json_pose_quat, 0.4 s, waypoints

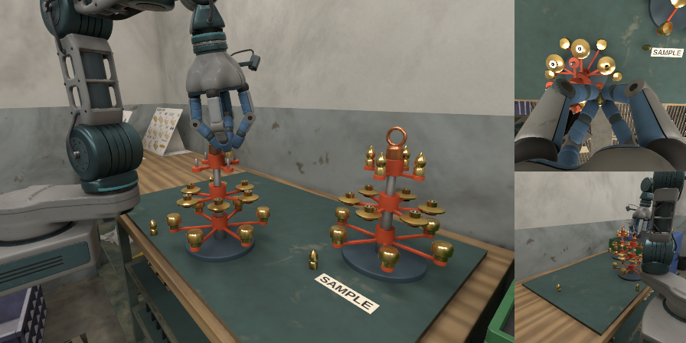R 381 -284 254, 16 0 -99, -68 -73 -11, 13, tips 0 -16 157, 16 0 157, 0 16 157, -16 0 157. Base. Camera 87 -739 339, 61 75 -26, 78 -63 -1
{"arm": {"position": [0.381, -0.284, 0.254], "rotation": [0.029, -0.927, 0.367, -0.073], "gripper": 0.013, "thumb": [0.000, -0.016, 0.157], "index": [0.016, 0.000, 0.157], "middle": [0.000, 0.016, 0.157], "ring": [-0.016, 0.000, 0.157]}, "base": [0.000, 0.000, 0.000]}

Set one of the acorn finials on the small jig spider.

{"arm": {"position": [0.381, -0.283, 0.251], "rotation": [0.025, -0.927, 0.368, -0.072], "gripper": 0.000, "thumb": [0.000, -0.010, 0.155], "index": [0.006, 0.000, 0.153], "middle": [-0.001, 0.006, 0.152], "ring": [-0.006, 0.000, 0.152]}}
